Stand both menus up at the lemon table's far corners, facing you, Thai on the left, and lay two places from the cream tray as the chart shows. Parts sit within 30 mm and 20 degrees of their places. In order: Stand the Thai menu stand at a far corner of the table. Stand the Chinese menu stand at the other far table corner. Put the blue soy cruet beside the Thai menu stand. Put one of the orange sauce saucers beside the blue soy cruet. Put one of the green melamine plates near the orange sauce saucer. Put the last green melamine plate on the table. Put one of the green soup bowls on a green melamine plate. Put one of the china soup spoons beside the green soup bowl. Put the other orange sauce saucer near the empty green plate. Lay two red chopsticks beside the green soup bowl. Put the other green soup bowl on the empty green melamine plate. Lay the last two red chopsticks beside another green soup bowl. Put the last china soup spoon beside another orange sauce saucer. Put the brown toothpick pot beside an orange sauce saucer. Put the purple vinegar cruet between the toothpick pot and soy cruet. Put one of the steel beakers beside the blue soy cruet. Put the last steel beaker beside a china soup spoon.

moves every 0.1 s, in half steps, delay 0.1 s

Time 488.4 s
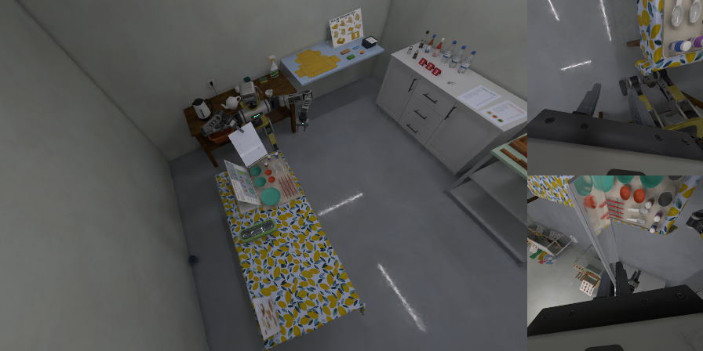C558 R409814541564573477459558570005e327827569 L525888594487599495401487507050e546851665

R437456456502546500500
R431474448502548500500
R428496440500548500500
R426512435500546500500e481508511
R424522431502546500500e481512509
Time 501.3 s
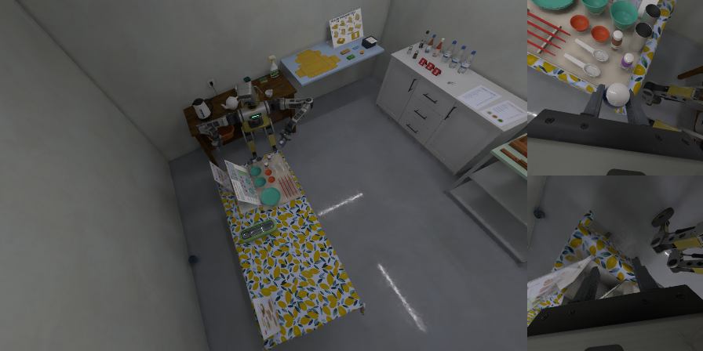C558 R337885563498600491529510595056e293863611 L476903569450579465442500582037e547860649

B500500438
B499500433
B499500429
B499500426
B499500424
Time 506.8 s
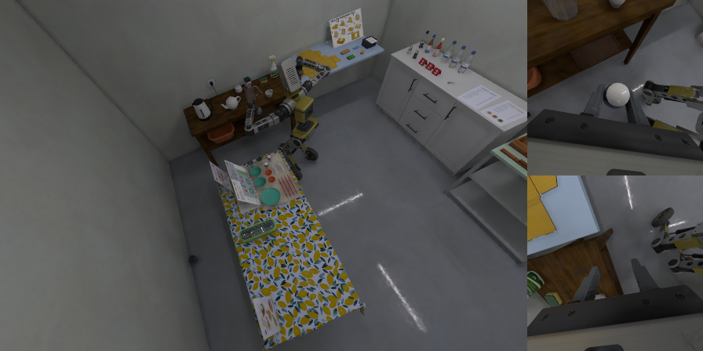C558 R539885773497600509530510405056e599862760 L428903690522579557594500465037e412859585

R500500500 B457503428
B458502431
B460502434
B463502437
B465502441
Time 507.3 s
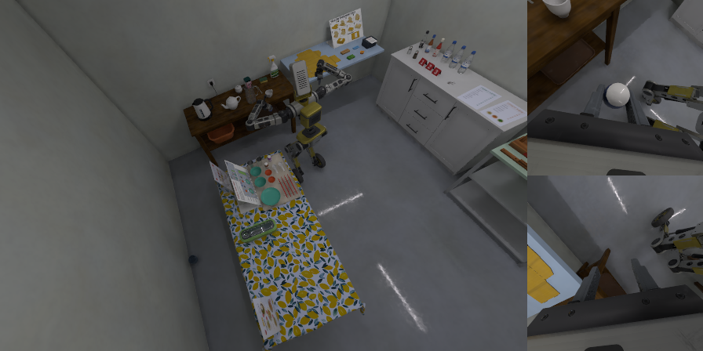C558 R590885745499600510501510400056e648862709 L459903698537579549579500439037e414859603

R498500500 B467502446
B470502451
R498500500 L498500498 B473501455
B476501460
L500500500 B479500465
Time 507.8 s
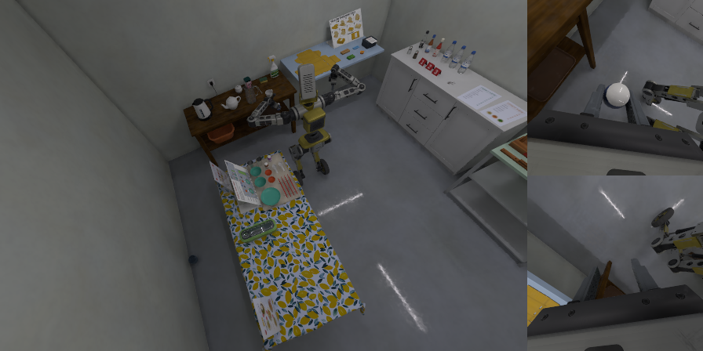C558 R615885721501600510484510402056e664862680 L478903697545579542568500426037e418859611

B482500470
R500500502 B486500475
B489501481
R498500502 L498500500 B492500487
B495500492
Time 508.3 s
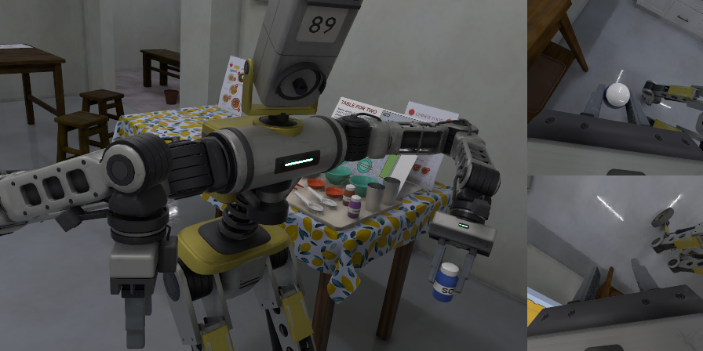C522 R469602364501600491488510599056e408579393 L594619425468579448415500552037e628575524

B497500497
B495500500
B490500500
B482500499
B475500498
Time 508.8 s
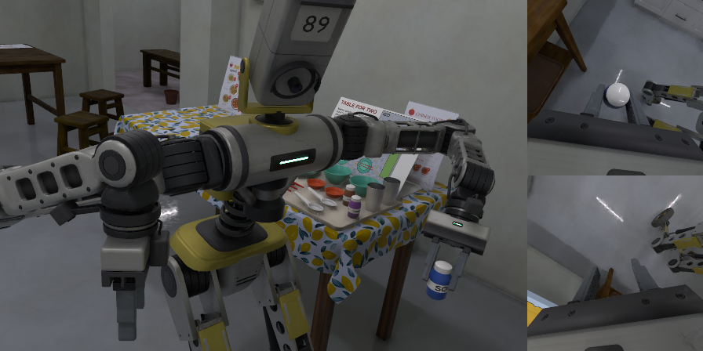C522 R464602368501600491489509599056e404579398 L590620428467579448415500553037e625575527

B469500498
B463500498
B457500498
B452500497
B447500497
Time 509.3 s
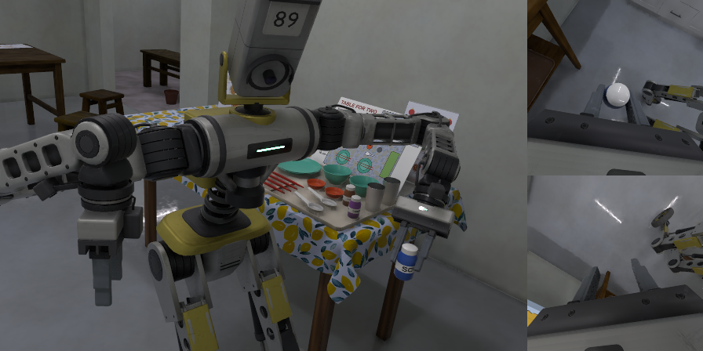C522 R452602384501600491490509599056e393579412 L578620442467579448416500554037e615575539

B443500497
B439500497
B436500496
B434501496
B432501496
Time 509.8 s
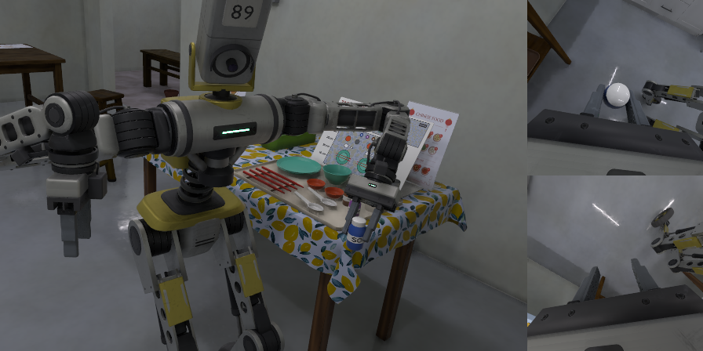C522 R430602411501600491491509599056e372579439 L557619468466579449416500555037e596575563

B430500496
B429500496
R500500500 B429500496
B430500496
B432500496
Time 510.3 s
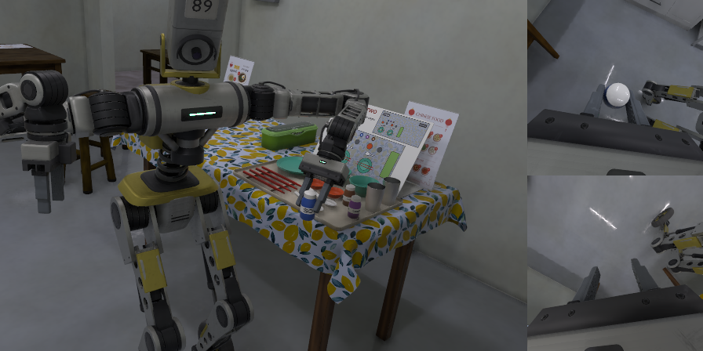C522 R403602446501600491493510599056e343578478 L530619501466579449417500556037e569575599

B433500496
B436500497
B439501497
B443501497
B447500497
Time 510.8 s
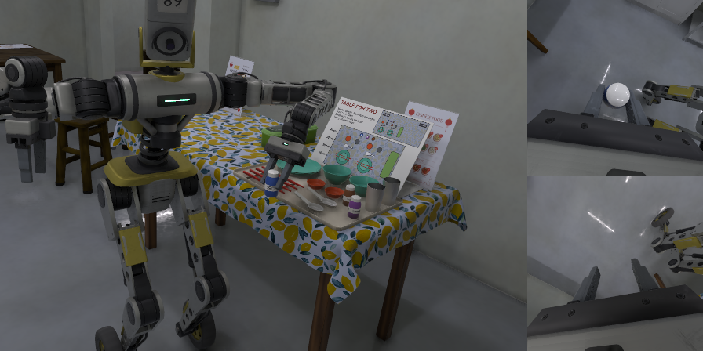C522 R381602476501600490494510599056e322578508 L509619529465579450418500557037e549575626

B451500497
B457500497
B463500498
B469500498
B474500499
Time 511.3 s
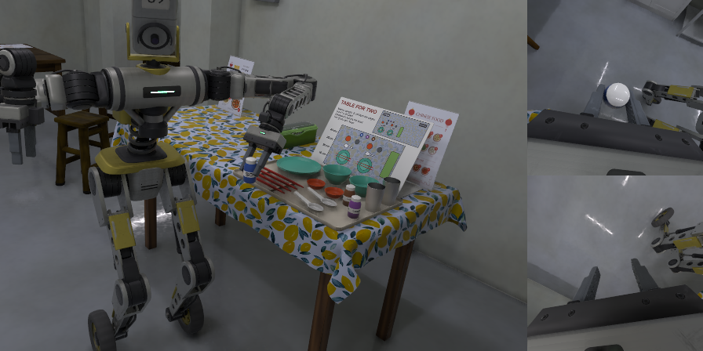C522 R367602494501600490495510599056e310578525 L496619546464579450418500558037e538575641

B481500499
B488500499
B495500500
B499500504
B500500512
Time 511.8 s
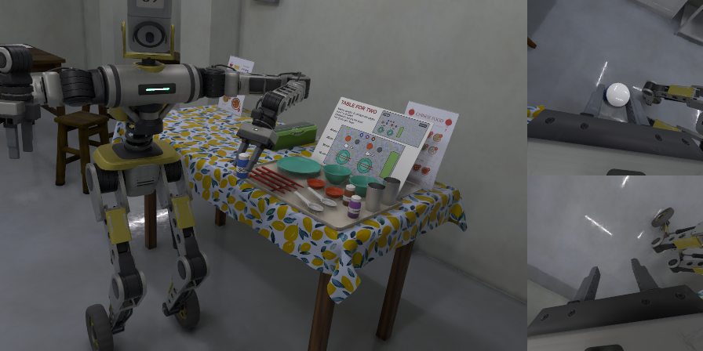C522 R363602500501600490495510599056e304579533 L492619552464579450419500558037e533575648

B500500523
L501500503 B500500533
R503500499 B500500542
B500500550
B500500558
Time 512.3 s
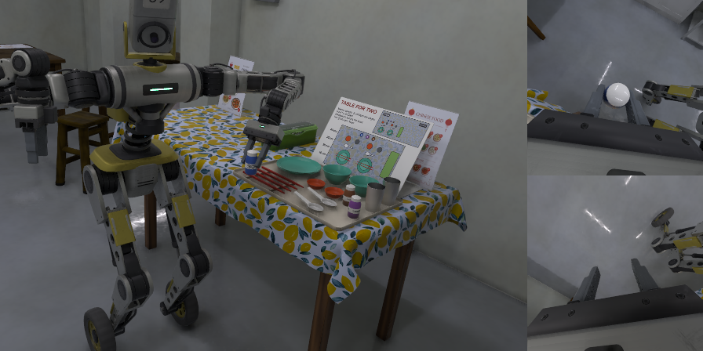C522 R377602495502600491484509598056e313578523 L499620562471579446412500548037e529576660

B500500565
B500500570
L502498501 B500500574
B500500576
B500500577
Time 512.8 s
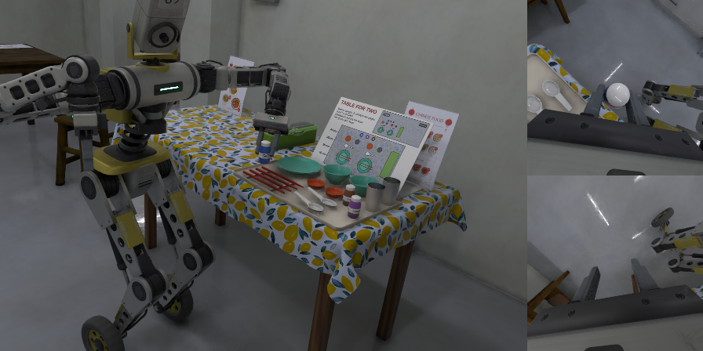C522 R413602491504600492456509589056e345578498 L510619591488579440402500520037e508575696

B500500577
B500500576
B500500574
B500500569
B500500563
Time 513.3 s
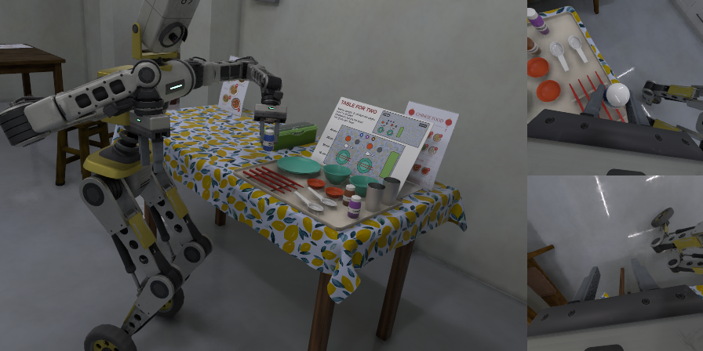C522 R444602497506600493434509574056e374578486 L512619619504579439400500494037e485575717

R500500500 L498500499 B500500557
B500500549
B500500540
B500500531
R498500499 L501500498 B500500522
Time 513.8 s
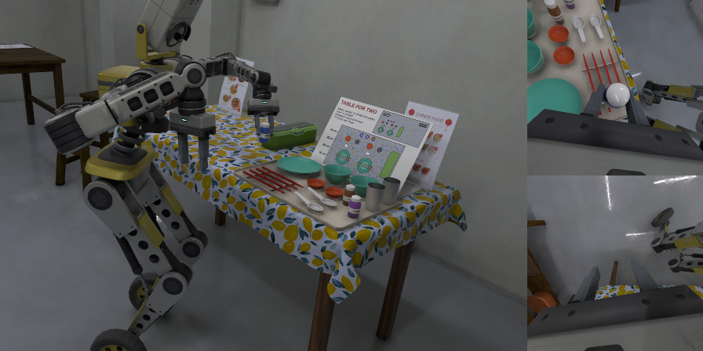C522 R467602507508600494420509560056e404578482 L508619640516579441403500474037e459576732

B500500512
R498500499
hold
hold
hold
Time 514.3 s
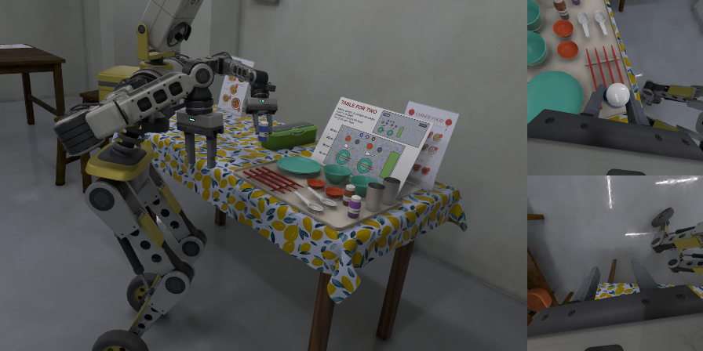C522 R469602508508600495419509558056e406578482 L507619641517579441404500472037e457576733

L501472545500486500500
L502448591500470500500
L498468614500464500500
L500500619500462500500
L502516623500462500500
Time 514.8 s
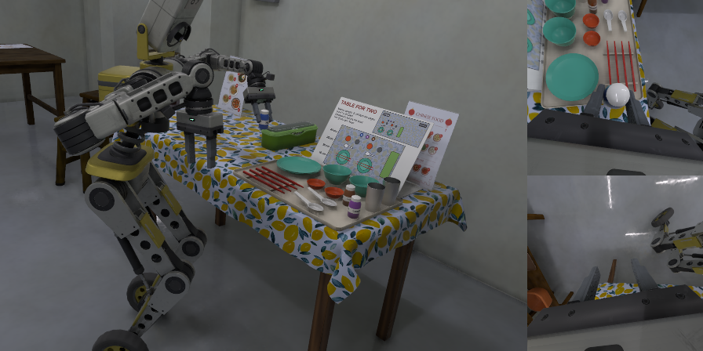C522 R469602508508600495419509558056e406578482 L507613661530579446412500452037e442575739

L502516624500462500500
L500516623502460501500
L498516623502460501500e422504497
L497516624500460500500e432506495
L497516624500460500500e440502492
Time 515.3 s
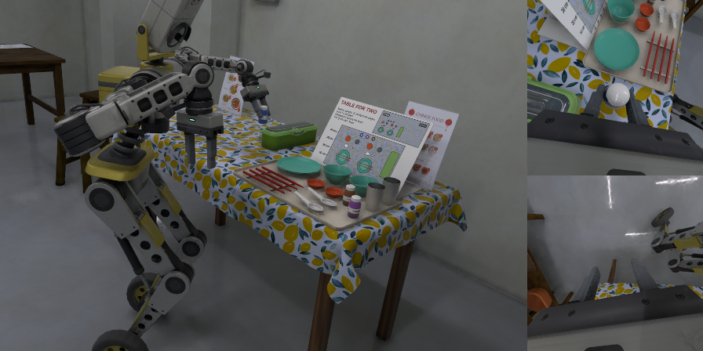C522 R469602508508600495419509558056e406579482 L507618696548579461437500423037e415575741

L491518624500458500500e445498490
L483518622500458500500e448500489
L476518621500456500500e450500488
L470518621502456501500e456498486
L464518620502454501500e460498486
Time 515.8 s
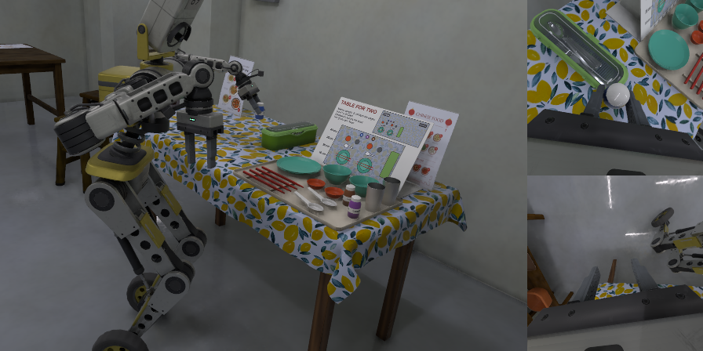C522 R469602508508600495419509558056e406579482 L503623730559579483473499404037e400576738

L460518618500454500500e465498486
L458520617500454500500e472498489
L458520619502454501500e484496492
L458518619502454501500e489492495
L457518617500452500500e496494498
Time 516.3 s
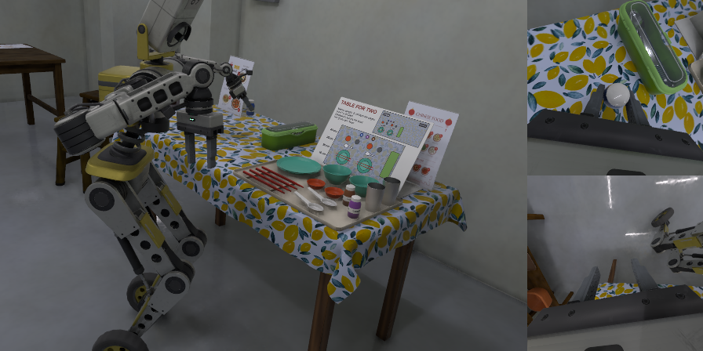C522 R469602508508600495419510558056e406578482 L492628763561579510517500401037e391575734

L456518618500452500500e502498501
L454518618502454501500e511498505
L455518616502454501500e518498508
L455518616500454500500e529502514
L455522616500454500500e539504516
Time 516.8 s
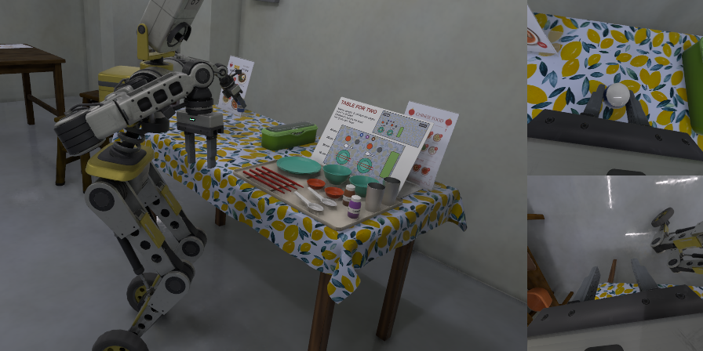C522 R469602508508600495419510558056e406579482 L479633796550579535558500419037e393574735

L457526610502456501500e546506519
L462536595502462501500e552508516
Re502502501 L472546575500468500500e555514515
L485554542502482501500
L499556513
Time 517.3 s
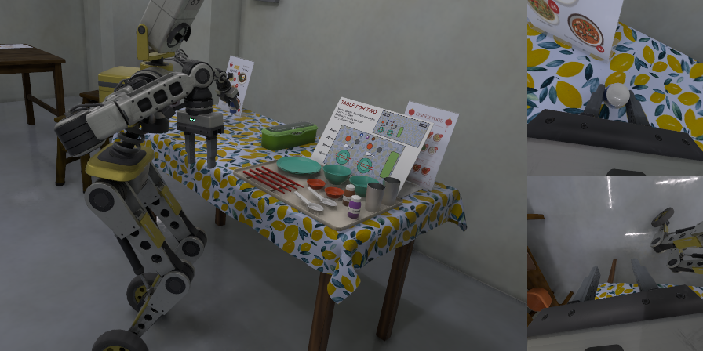C522 R469602508508600495419510558056e406579482 L469644822535579550583499444037e406577739

L502548501
L503534499500500500500
L501516498
L501504498
hold
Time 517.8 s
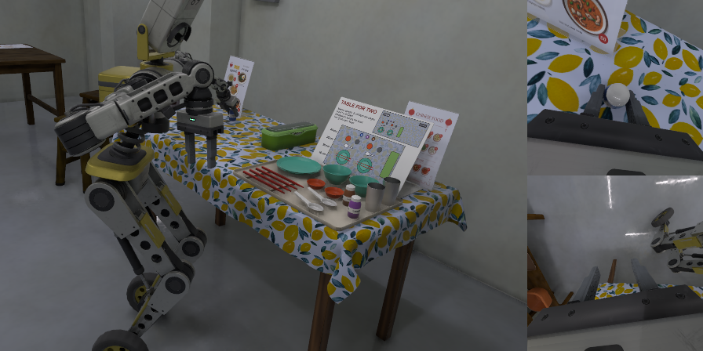C522 R469602508508600495419509558056e406579482 L469653822534579551583500445037e412579741

hold
hold
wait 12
L491496500
L483494499
L479494497
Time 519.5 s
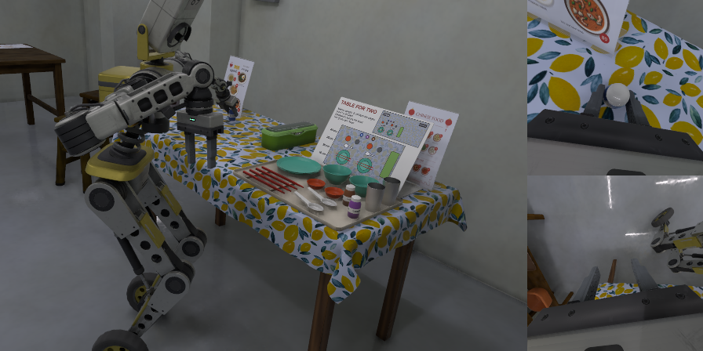C522 R469602508508600495419509558056e406579482 L467653822534579551583500445037e410579740

L481498498
L485504500
L494508499
L498506499
hold
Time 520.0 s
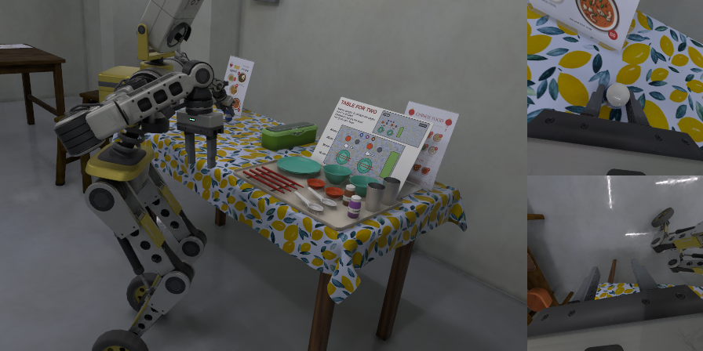C522 R469602508508600495419509558056e406579482 L464653822534579551583500445037e408579740

hold
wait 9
L500500500500500500519
hold
hold
hold
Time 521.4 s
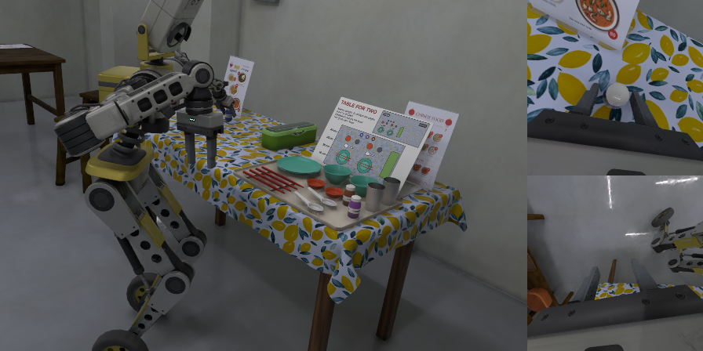C522 R469602508508600495419509558056e406579482 L464653822534579551583500445056e408579740

L498498499
L493476490
L489446482e454480490
L494416475500504500500
L508402468499512502500
L528422440497526507500
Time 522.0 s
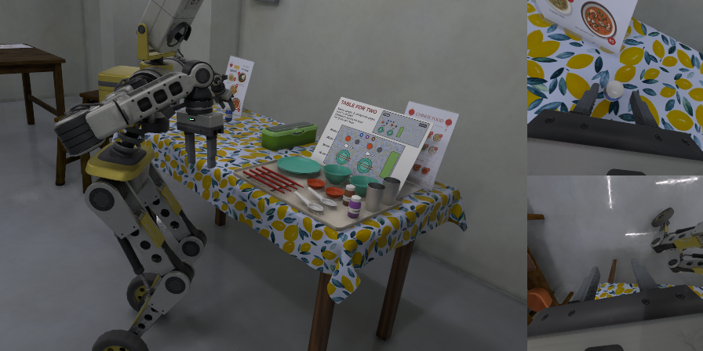C522 R469602508508600495419510558056e406579482 L462642818534579551583500444056e400575738

L545454408497540512500e466484484
L553478390499550513500
L555492382499552513500
L556498380499552513500
L556500380500552513500e502496501
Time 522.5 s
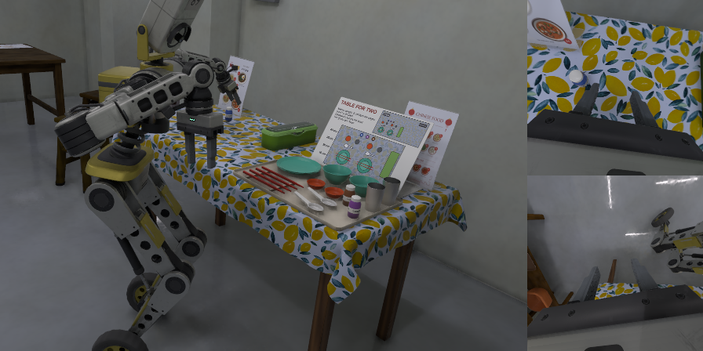C522 R469602508508600495419510558056e406579482 L475629790543584534552508415056e392568734

L555500382502552514500e511498505
L555498382503552512500e514498507
L553498381505552513500e522502510
L552496383506552511500
L551498385506552511500
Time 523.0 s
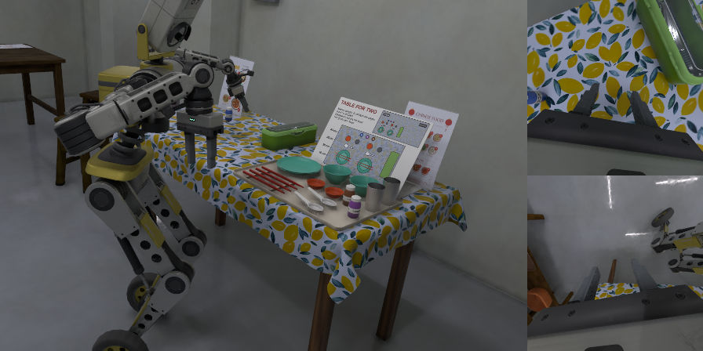C522 R469602508508600495419509558056e406579482 L488629761544588517509515402056e395568735

L551498385508552511500
L551496385510550507500
L551496387510550507500
L551496387512552508500
L552496388513552506500
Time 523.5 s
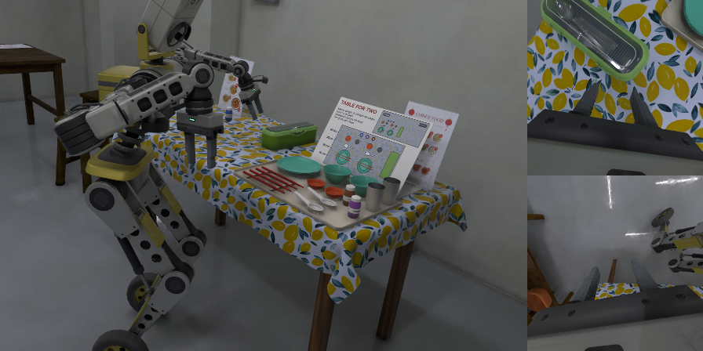C522 R469602508508600495419509558056e406578482 L502628729541591504460522411056e409569740

L552494388513550501500
L551494387513550501500
L551494387513550501500
L552496388512550499500
L552496388512550497500e608518471
